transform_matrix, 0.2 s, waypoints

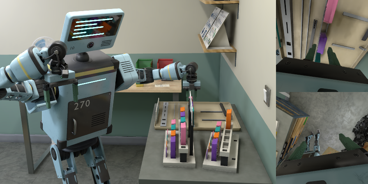R 380 -299 410, 0 -1 -100, 0 -100 1, 110. L 160 721 141, -1 1 -100, 72 69 0, 38. Base. Camera 1597 -899 833, -74 61 -28, 64 77 -3
right matrix: 1.000 0.001 -0.003 0.380 0.001 -1.000 -0.006 -0.299 -0.003 0.006 -1.000 0.410; gripper: 0.110
left matrix: -0.689 0.725 -0.005 0.160 0.725 0.689 0.009 0.721 0.010 0.002 -1.000 0.141; gripper: 0.038
base: 0.000 0.000 0.000

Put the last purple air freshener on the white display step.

right matrix: 1.000 0.000 0.000 0.380 0.000 -1.000 0.001 -0.299 0.000 -0.001 -1.000 0.410
left matrix: -0.689 0.725 -0.006 0.161 0.725 0.689 0.009 0.719 0.010 0.002 -1.000 0.115
base: 0.001 -0.001 0.000
